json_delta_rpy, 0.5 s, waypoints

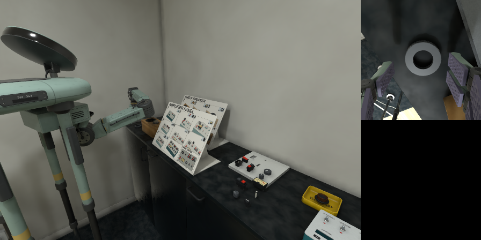R 721 128 54, 0 0 -100, 66 -75 0, 72. Base. Camera -201 -891 509, 80 51 -32, 53 -85 -2

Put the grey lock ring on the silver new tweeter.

{"arm": {"position": {"x": 3.7, "y": -1.5, "z": -30.0}}, "base": {"forward": 0.0, "left": -0.2, "turn_left": 0.0}}
